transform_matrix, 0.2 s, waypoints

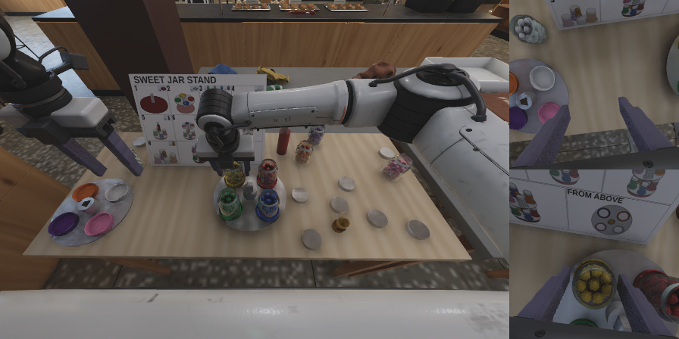R 459 65 75, 24 0 -97, 1 -100 0, 72. L 380 315 189, 0 0 -100, 1 -100 0, 76. Base. Head 0 53. Camera 144 0 500, 60 0 -80, 0 -100 0
right matrix: 0.971 0.005 0.238 0.459 0.005 -1.000 0.003 0.065 0.238 -0.002 -0.971 0.075; gripper: 0.072
left matrix: 1.000 0.006 0.002 0.380 0.006 -1.000 0.001 0.315 0.002 -0.001 -1.000 0.189; gripper: 0.076
base: 0.000 0.000 0.000
head: 0.001 0.921

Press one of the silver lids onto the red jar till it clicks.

right matrix: 0.971 0.005 0.238 0.459 0.005 -1.000 0.003 0.065 0.238 -0.002 -0.971 0.088
